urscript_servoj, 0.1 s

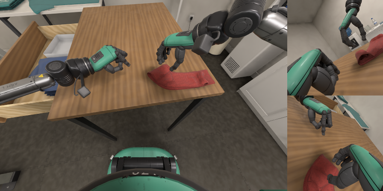R joints 84 60 -63 127 76 -63 19, 474 -87 916, 5 7 -100, 68 73 9, 34, tips 15 22 124, 21 72 125, 4 71 126, -12 72 121, -28 74 109. L joints 64 73 -70 126 -26 2 97, 500 69 891, 41 -58 -70, -42 57 -71, 0, tips 21 -44 81, 17 -48 125, 6 -44 74, -10 -40 66, -22 -39 60. Torso joints 161. Base. Head 0 46. Camera 178 0 1184, 51 0 -86, 0 -100 0
servoj([1.4678, 1.0549, -1.1056, 2.2214, 1.3194, -1.1013, 0.3310]) # right
rq_move(164) # right
set_thumb([0.015, 0.022, 0.124]) # right
set_index([0.021, 0.072, 0.125]) # right
set_middle([0.004, 0.071, 0.126]) # right
set_ring([-0.012, 0.072, 0.121]) # right
set_little([-0.028, 0.074, 0.109]) # right
servoj([1.1243, 1.2685, -1.2196, 2.2039, -0.4538, 0.0275, 1.6937]) # left
rq_move(255) # left
set_thumb([0.021, -0.044, 0.081]) # left
set_index([0.017, -0.048, 0.125]) # left
set_middle([0.006, -0.044, 0.074]) # left
set_ring([-0.010, -0.040, 0.066]) # left
set_little([-0.022, -0.039, 0.060]) # left
set_torso([0.161])
set_base([0.000, 0.000, 0.0000])
set_head([0.0014, 0.8008])

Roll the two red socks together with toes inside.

servoj([1.4697, 1.0518, -1.1068, 2.2198, 1.3178, -1.1060, 0.3355]) # right
rq_move(163) # right
set_ring([-0.012, 0.071, 0.121]) # right
servoj([1.1222, 1.2678, -1.2176, 2.2030, -0.4536, 0.0288, 1.6934]) # left
set_index([0.018, -0.048, 0.125]) # left
set_middle([0.006, -0.043, 0.075]) # left
set_ring([-0.010, -0.040, 0.067]) # left
set_little([-0.022, -0.038, 0.060]) # left
set_base([0.000, 0.000, 0.0001])
set_head([0.0014, 0.7990])
